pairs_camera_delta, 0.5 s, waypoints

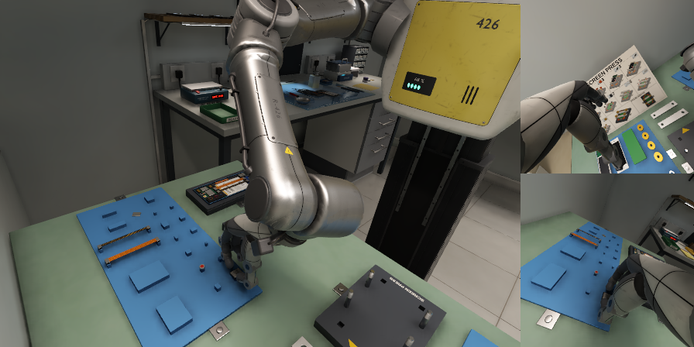R -44 174 508, -24 89 40, -59 -46 67, 8, tips 17 33 123, 18 69 124, 6 47 80, -11 43 71. L 244 66 158, -7 86 50, 75 -28 59, 104, tips 9 10 133, 25 -112 135, 7 -113 135, -11 -113 131. Base. Camera 1229, 7 -86 -50

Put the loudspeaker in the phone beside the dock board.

R: position x=+0 y=+2 z=+2 rotation rx=-0.2 ry=-0.1 rz=+0.1 grip=-6 thumb thumb_x=+1 thumb_y=+5 thumb_z=+0 index index_x=+0 index_y=-5 index_z=+0 middle middle_x=+0 middle_y=+0 middle_z=+0 ring ring_x=+0 ring_y=+0 ring_z=+0 | L: position x=+0 y=-1 z=+1 | base forward=+0 left=+0 turn_left=+0.0
